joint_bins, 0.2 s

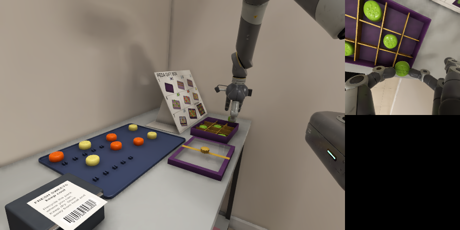R joints 29 43 -37 105 25 42 -11, 348 -493 889, 1 -14 -99, 8 -99 14, 30, tips 0 -28 158, 30 110 168, 0 25 160, -30 110 168. Torso joints 774. Base. Camera 328 464 1156, 32 -90 -29, -94 -35 6

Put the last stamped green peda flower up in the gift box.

129 129 127 128 132 127 124 25 128 128 128 128 128 128 128 128 128 128 128 128 128 128 128 128
